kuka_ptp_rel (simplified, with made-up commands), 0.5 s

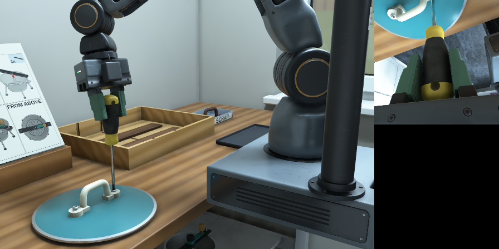R joints -36 19 106 15 65 44, 358 273 199, -27 9 -96, -27 -96 -2, 32. Torso joints 519. Base. Camera -207 797 368, 56 -79 -25, -81 -58 -1

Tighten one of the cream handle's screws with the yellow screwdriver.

PTP_REL {A1 1.20, A2 -6.20, A3 8.94, A4 6.30, A5 -13.64, A6 36.95}
GRIP(21.8)
